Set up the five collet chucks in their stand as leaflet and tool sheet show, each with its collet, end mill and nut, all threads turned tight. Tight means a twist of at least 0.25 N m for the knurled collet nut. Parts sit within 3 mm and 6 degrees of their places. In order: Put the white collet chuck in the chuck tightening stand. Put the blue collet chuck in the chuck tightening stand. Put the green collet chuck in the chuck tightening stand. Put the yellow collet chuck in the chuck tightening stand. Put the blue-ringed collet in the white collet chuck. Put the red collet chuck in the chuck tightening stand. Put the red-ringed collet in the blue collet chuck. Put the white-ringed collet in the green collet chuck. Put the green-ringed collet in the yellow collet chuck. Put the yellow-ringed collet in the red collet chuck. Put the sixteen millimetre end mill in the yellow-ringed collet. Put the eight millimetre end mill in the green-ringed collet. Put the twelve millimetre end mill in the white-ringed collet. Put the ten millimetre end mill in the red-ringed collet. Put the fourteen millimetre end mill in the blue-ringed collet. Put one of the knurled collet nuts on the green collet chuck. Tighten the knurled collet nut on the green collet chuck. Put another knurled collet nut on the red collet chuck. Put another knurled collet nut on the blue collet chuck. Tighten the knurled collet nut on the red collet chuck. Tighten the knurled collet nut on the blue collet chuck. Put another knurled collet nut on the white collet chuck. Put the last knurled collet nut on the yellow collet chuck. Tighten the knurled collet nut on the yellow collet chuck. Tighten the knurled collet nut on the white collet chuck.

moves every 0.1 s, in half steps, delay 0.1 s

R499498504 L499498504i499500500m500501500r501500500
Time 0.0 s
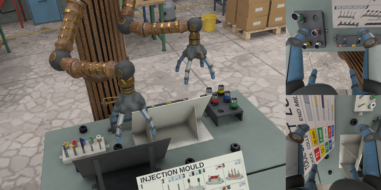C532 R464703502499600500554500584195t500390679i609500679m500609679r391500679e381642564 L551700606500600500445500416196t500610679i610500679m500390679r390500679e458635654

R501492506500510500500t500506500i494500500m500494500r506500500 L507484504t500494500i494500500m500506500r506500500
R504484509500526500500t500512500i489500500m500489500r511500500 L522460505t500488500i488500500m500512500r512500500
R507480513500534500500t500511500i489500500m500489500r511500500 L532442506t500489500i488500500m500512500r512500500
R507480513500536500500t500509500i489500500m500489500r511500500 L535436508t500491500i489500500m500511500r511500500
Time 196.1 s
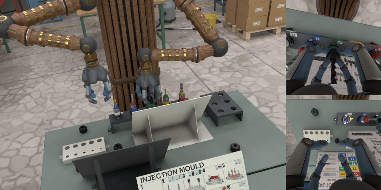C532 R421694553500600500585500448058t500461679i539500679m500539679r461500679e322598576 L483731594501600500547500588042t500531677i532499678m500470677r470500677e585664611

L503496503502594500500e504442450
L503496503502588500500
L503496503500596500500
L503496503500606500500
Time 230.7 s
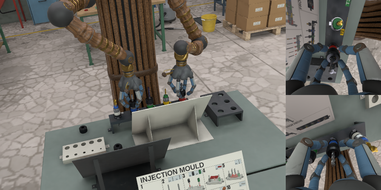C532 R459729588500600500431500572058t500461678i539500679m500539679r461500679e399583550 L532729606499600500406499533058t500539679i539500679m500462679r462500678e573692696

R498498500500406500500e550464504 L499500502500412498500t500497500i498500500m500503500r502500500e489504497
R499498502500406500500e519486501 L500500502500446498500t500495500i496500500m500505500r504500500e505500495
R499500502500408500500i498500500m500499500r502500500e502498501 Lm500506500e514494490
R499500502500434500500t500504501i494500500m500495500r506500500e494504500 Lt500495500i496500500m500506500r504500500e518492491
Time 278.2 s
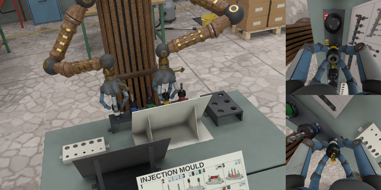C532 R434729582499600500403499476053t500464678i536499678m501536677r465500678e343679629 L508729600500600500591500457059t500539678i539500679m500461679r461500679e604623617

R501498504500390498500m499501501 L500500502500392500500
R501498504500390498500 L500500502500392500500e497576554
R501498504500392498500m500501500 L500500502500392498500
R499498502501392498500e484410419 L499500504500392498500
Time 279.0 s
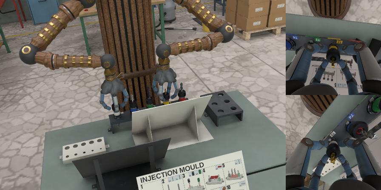C532 R434729582499600499533500406058t500462679i538500678m500539678r462500678e332642594 L508729600499600501534500594059t500540678i539500679m500461679r461500679e601660646

R500498502502392500500 L499500502500392498500
R501498504500392500500 L500500502500392498500
R500498502500392500500 L500500502500394498500
R500498502500392500500e539412441 L499500504500394498500
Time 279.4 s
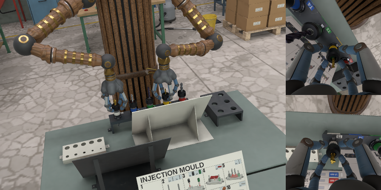C532 R434729583500600500592500460058t500462679i538500678m500539678r462500678e337623580 L508729600499600501454499589059t500540678i539500679m500461679r461500679e590677661

R499498502502392500500 L501500504500392498500
R501498504502392500500 L500500502498412499500t500496500i495500500m500505500r504500500e438542540
R500498502500392500500 L499500502498456499500t500491500e478514510
R500498502500392500500 Lt500496500m500505500r505500500e508494490
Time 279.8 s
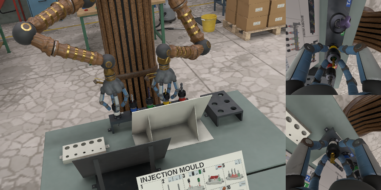C532 R434729583500600500591500541058t500462679i538500678m500539678r462500678e347605568 L507729600499600500408499538055t500537678i537500679m500463679r462500679e574690674

R502498501500392500500 Lt500496500i495500500m500505500r505500500e518486483
R501498504500392500500 L503498503500522500500t500497500i496500500m500505500r505500500e533476473
R501498504500392500500 L501498504500564500500t500499500i499500499m500502499r501500499
R500498502500394500500e588430472 L500500502500596500500t500495497i492500496m501508496r507500496
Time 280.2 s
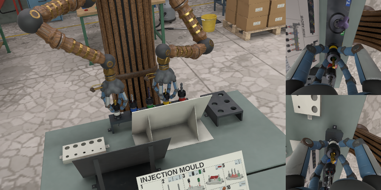C532 R434730582500600500531500595058t500462679i538500678m500539678r462500678e361589559 L507729600500600500413500548045t500533679i533500679m499468679r467500679e578687671

R500498502500400500500e575442479 L500500502500602500500t500490495i485500492m501515492r514500493
R500496502500406500500e541466490 L500498502500598502500t500487494i481501491m501518491r518500492
R499498504500406500500e512492497 L500496502500596502500
R497500505500406500500e502502500 L499496502500596502500r515500493
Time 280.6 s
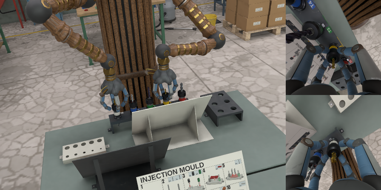C532 R434729582500600500457500590058t500462679i538500678m500539678r462500678e375578555 L508730600500600500468500595042t500531678i531500677m500470677r470500677e592674658

R497500503500406500500e504500499 L499496502500596500500
R498498500500406500500e502498500 L500496502500596500500
R500498502500428498500t500505500i496500500m500496500r504500500e492502502 L500496502502598501500
R501498504500466498500e486508503 L500496502502604501500
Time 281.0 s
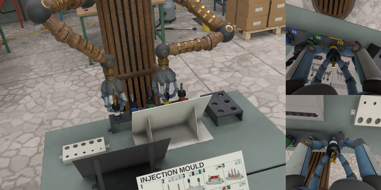C532 R434729582500600500409500541058t500462679i538500678m500539678r462500678e375578555 L507730600500600500539500592042t500531678i531500677m500470677r470500677e601658644

R499500502500492500500t500505500m500496500e483516504 L500496502500608500500
R499500502t500504500i496500500m500496500r504500500e483518504 L501496504500610500500
R500498502500526500500t500503500i496500500m500496500r504500500e465526509 L500496502500610500500
R500498502500570500500t500499500i499500500m500496500 L500496502500610500500
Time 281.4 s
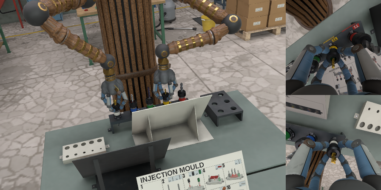C532 R434729582500600500407500536047t500468679i534500679m500534679r467500678e371581556 L507730600500600500594500534042t500531678i531500677m500470677r470500677e605640630

R499500504500600500500t500505498i494500498m499494498r505500498 L500496502502610500500
R499500502500608500500t500510495i487501494m499487494r512500494 L500496502502610500500
R499500502500608500500t500515493i480501490m499482490r518500490 L500496502500608500500
R501498504500608500500i482501491r518500491 L500496502500608500500
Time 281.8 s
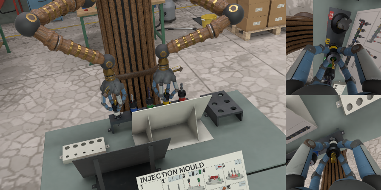C532 R434729582500600501455499589043t500469678i532499678m500531678r469500678e356593562 L507730600500600500589500454042t500531678i531500677m500470677r470500677e603622616

R501498504499610502500t500513494m501483492 L501496504500610500500
R500498502500610502500r517500492 L500496502500610500500
R500496502500608500500 L500496502500608500500e454420448
R499498502500608500500 L500496502500608500500
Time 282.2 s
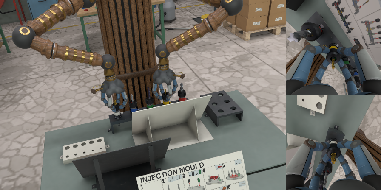C532 R434730582500600501536499593042t500470678i531500678m500531678r470501677e343611571 L507730600500600500526500403042t500531678i531500677m500470677r470500677e596606605

R499498502500608500500 L500496502500610500500
R501498504500608502500 L500496502500608500500t500488494i483502492m501516493
R501498504500608502500 L500496502500608500500
R500496502500608502500 L500496502500608500500
